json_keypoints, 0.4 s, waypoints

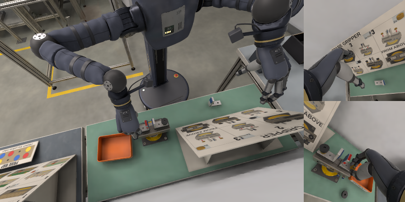R 499 -368 121, 0 0 -100, 98 -20 0, 12, tips 15 34 124, 24 60 125, 6 62 125, -10 41 61, -21 40 56. L 580 32 257, 0 0 -100, -100 0 0, 96, tips 15 12 123, 21 -106 124, 4 -106 125, -13 -107 122, -28 -104 102. Camera 677 -334 668, -43 12 -90, 42 90 -8
{"right": {"points": [498.6, -368.3, 241.2, 482.8, -364.9, 121.2, 514.3, -371.4, 121.2], "thumb": [15.2, 33.6, 123.7], "index": [23.6, 59.5, 125.4], "middle": [6.5, 61.9, 124.9], "ring": [-9.7, 40.5, 61.3], "little": [-20.8, 39.7, 55.7]}, "left": {"points": [580.3, 32.4, 376.9, 522.2, 32.4, 256.9, 638.2, 32.4, 256.8], "thumb": [15.1, 12.0, 123.1], "index": [21.1, -105.7, 124.2], "middle": [4.0, -106.2, 125.3], "ring": [-12.5, -106.9, 121.5], "little": [-28.1, -104.4, 102.2]}}

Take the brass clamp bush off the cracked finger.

{"right": {"points": [498.6, -368.6, 265.5, 488.8, -366.5, 145.5, 508.4, -370.4, 145.5], "thumb": [16.1, 41.4, 121.6], "index": [23.0, 54.4, 123.5], "middle": [6.2, 57.3, 123.3], "ring": [-9.7, 41.0, 58.1], "little": [-20.7, 39.4, 52.7]}, "left": {"points": [579.9, 32.1, 377.1, 521.8, 32.1, 257.1, 637.8, 32.1, 257.1]}}
